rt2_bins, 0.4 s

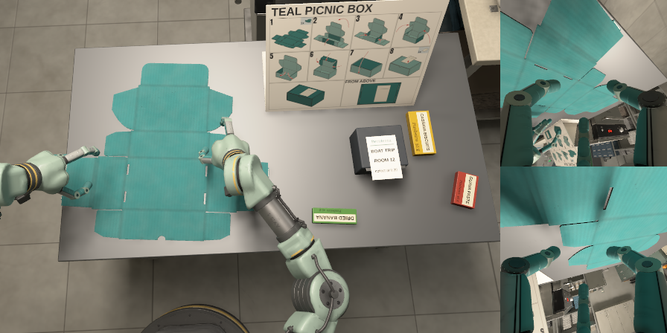R 738 -194 71, 58 23 -78, 38 77 51, 79, tips 0 -48 147, 41 24 147, -41 23 147. L 678 144 118, 38 -31 -87, 46 88 -11, 80, tips 0 48 147, 42 -24 146, -42 -24 146. Base. Camera 419 -253 1016, 25 -1 -97, -5 -100 0

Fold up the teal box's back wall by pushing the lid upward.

0 128 128 128 128 128 128 112 128 128 128 128 128 128 128 128 128 149 120 116 101 138 180 112 128 128 128 128 128 128 128 128 128 128 128 128
